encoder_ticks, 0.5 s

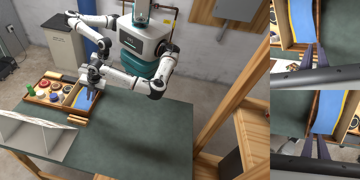R joints 106 18 -95 116 -84 93 58, 360 -60 124, 14 -15 -98, 61 -77 20, 14. L joints 89 27 -80 91 89 -87 -78, 509 55 125, 10 -20 -97, -61 76 -22, 13. Torso joints 344. Base. Camera 825 654 898, -52 -45 -73, -70 71 7
3249,2257,967,3373,1098,3106,2712,14,3059,2354,1143,3083,3062,1059,1162,13,344,0,0,2048

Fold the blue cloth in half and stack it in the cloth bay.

3257,2282,1042,3353,1177,3109,2600,83,3113,2376,1155,3110,3123,944,1263,79,344,0,0,2048
